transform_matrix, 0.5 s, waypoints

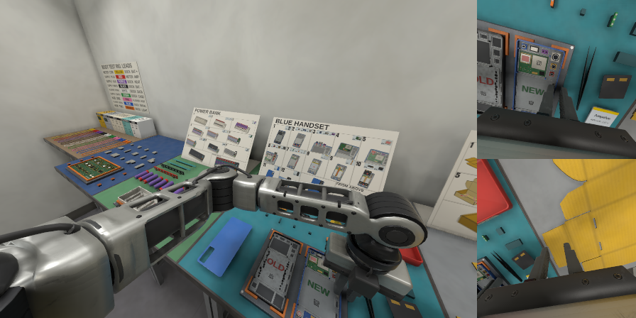R 431 -289 83, 0 0 -100, -18 -98 0, 29. L 375 -59 29, 0 1 -100, -1 -100 -1, 13. Base. Camera 119 46 421, 77 45 -46, 50 -87 0
right matrix: 0.983 -0.182 -0.002 0.431 -0.182 -0.983 -0.002 -0.289 -0.002 0.003 -1.000 0.083; gripper: 0.029
left matrix: 1.000 -0.005 0.003 0.375 -0.006 -1.000 0.009 -0.059 0.003 -0.009 -1.000 0.029; gripper: 0.013
base: 0.000 0.000 0.000

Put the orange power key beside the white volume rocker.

right matrix: 0.983 -0.182 -0.002 0.431 -0.182 -0.983 -0.002 -0.289 -0.002 0.003 -1.000 0.084
left matrix: 1.000 -0.006 0.005 0.441 -0.006 -1.000 0.005 -0.042 0.005 -0.005 -1.000 0.051
